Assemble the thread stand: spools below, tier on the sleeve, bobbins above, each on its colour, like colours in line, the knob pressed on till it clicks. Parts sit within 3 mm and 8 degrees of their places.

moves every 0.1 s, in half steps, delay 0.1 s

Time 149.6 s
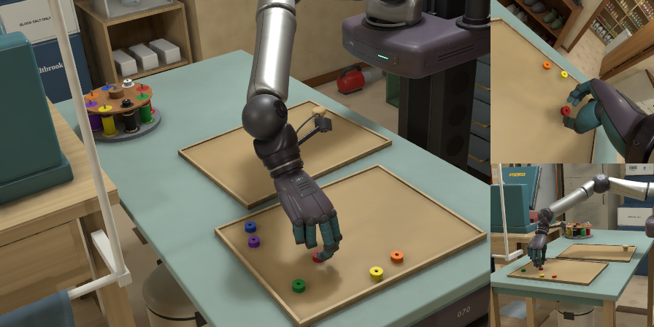C530 R516671467500600500552500415029t515525624i524569625m506569625r490541566l479539560e511585570

R501518503
R501510503t500505500i500495500m500496500
Rt500504500i500495500m500496500
Rt500504500i500495500m500496500
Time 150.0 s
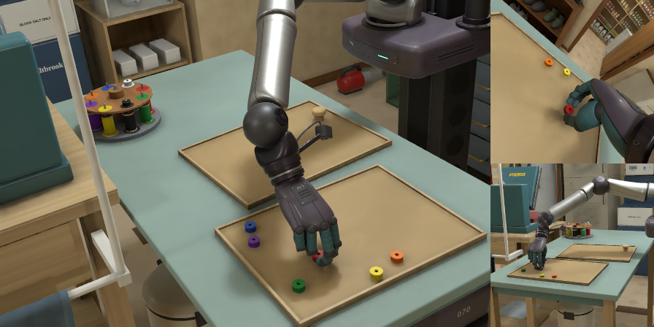C530 R516674467500600500552500415020t515530624i524565625m506564625r490541566l479539560e511587569

Rt500502500i500499500m500499500
Rt501507498i499498499m500498499r500500498l500500498
Rt501512496i499496498m500496498r500500497
Ri499495498m500495498l501500497
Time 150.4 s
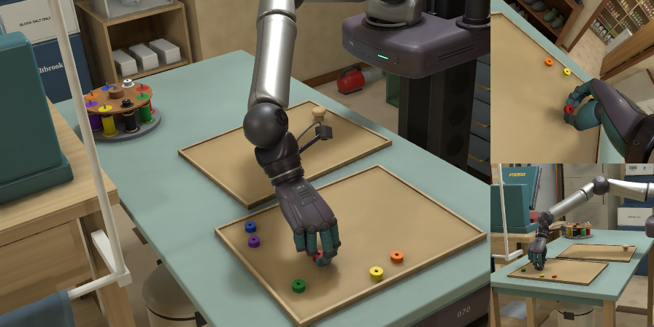C530 R516675467500600500552500415015t515532624i523563625m506563625r490541564l479539558e511588569

Rt501511497i499493498m500494498r500500497
Rt500510497r500500497l501501498
R500484504l501500498
R500460504500502500500t500511497r500500497l500500498
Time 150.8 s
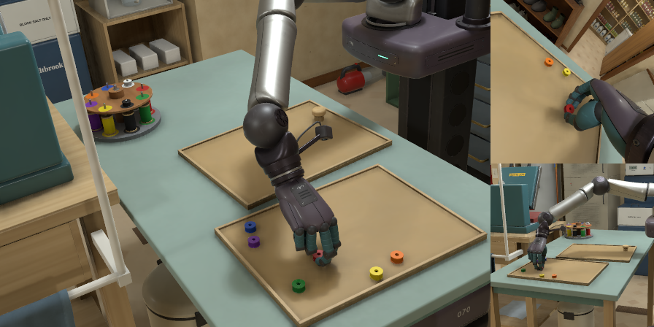C530 R516675467500600500552500415015t515533624i523562625m506562625r490541561l479540556e511588569

R496426509500508500500
R491394518500512500500r500501497l500500498
R480378535500518500500
R467378558500520500500r500501498l500501498
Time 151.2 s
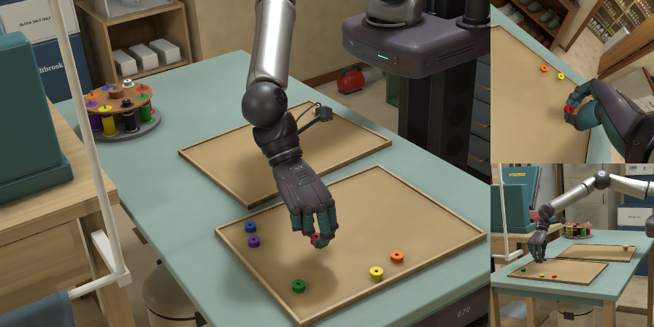C530 R514660469500600500547500412015t515533624i523562625m506562625r490541558l479540553e511576573

R453398583500520500500
R441424604500520500500
R432452617501520498500r500501499l500501499
R426474626501520498500e473452612
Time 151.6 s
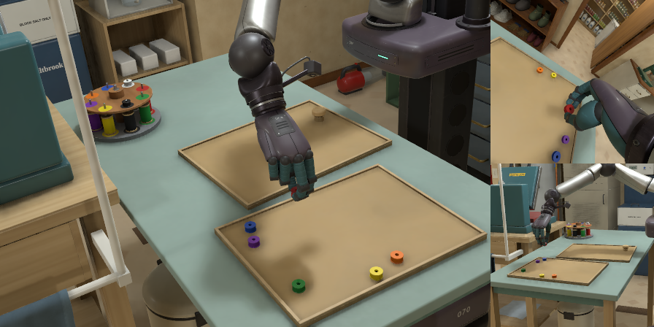C530 R506647483500600500537500407015t515533624i523562625m506562625r490542557l478541552e509561588

R426490628501520498500e475464610
R425496630500520500500e480470610
R425498630500520500500
R425498630500520500500
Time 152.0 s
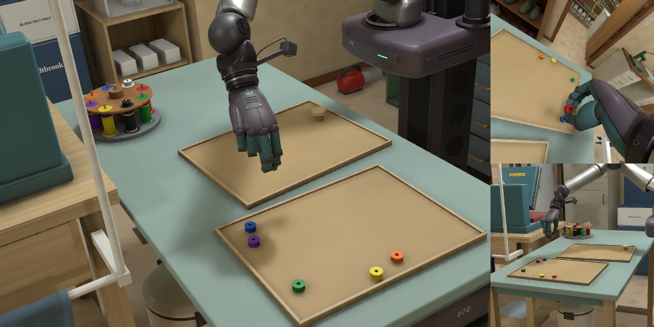C530 R495645501500600500527500404015t515533624i523562625m506562625r490542556l478541551e506557602

R425498630500520500500
R425500630502522501500
R425500630502522501500
R425498630500520500500
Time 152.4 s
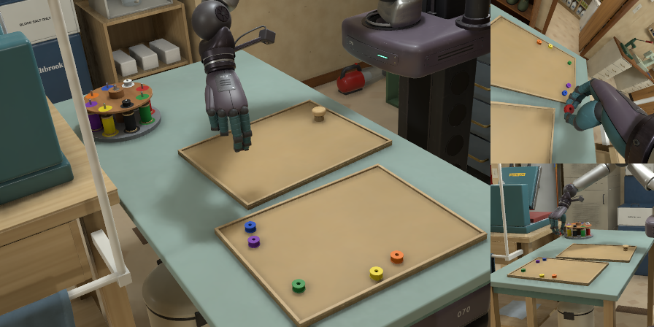C530 R481645524500600500514500401015t515533624i523562625m506562625r490542556l478541551e505552623

R425500630500520500500
R426500628500520500500
R426500628500520500500
R426498628500520500500
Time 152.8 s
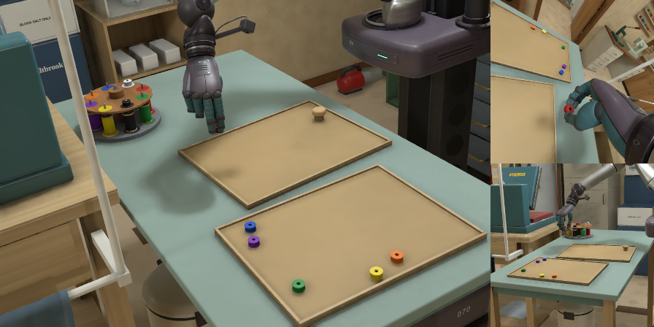C530 R470646542500600499504499400015t515533624i523562625m506562625r490542556l478541551e506552634

R427498631500520500500
R425498630503520499500
R426500628503522499500
R426500628502520501500
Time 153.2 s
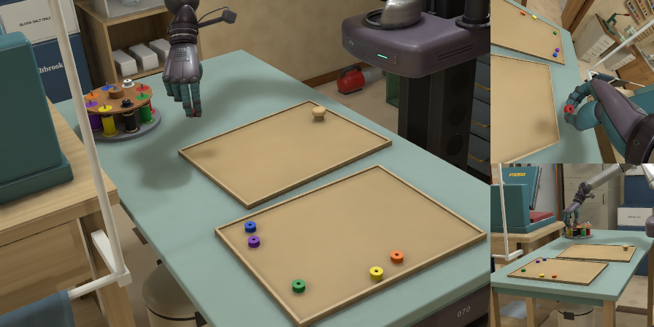C530 R457645565500600500492500400015t515533624i523562625m506562625r490542556l478541551e510553649

R426500628500520500500
R426498628500520500500
R426498628500522500500
R426500628500522500500
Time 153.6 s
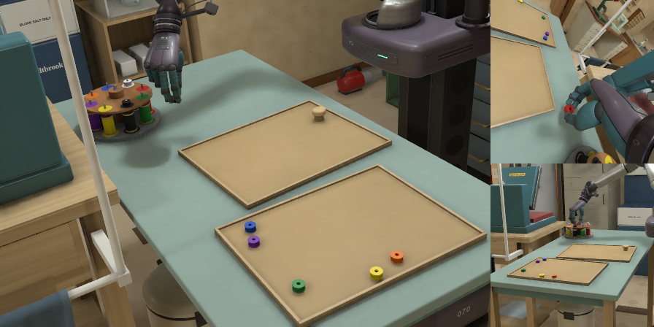C530 R444646586500600500480500402015t515533624i523562625m506562625r490542556l478541551e512555659

R426500628500520500500
R426500628502520501500
R428500627502520501500
R428502627502520501500i500495499m499494498r499501499e496540533
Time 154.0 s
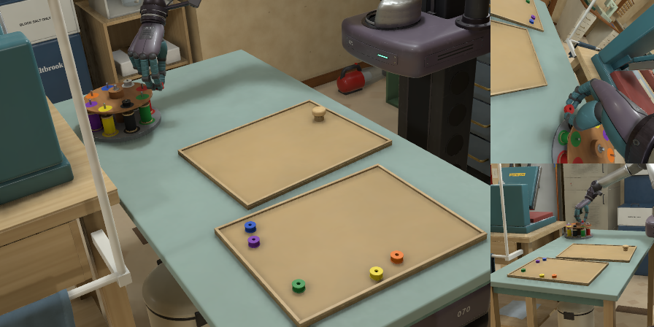C530 R432646606500600500469500405015t515533624i523562625m506562625r490542556l478541551e512560665

R431508619500518500500
R438514607500516500500
R450522586
R466528560
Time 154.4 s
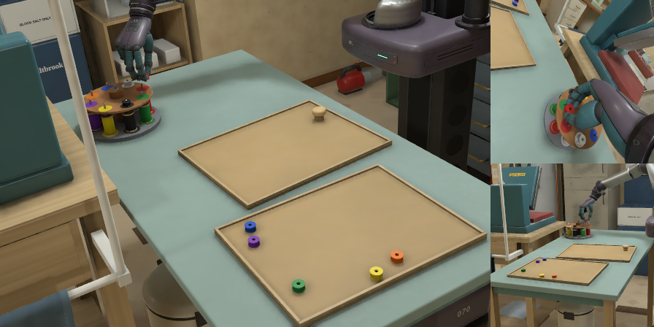C530 R421648624501600500460500408014t515533624i524562625m505562625r489543556l478541551e510567669

R483526534
hold
R500504504501502503500
R502500501
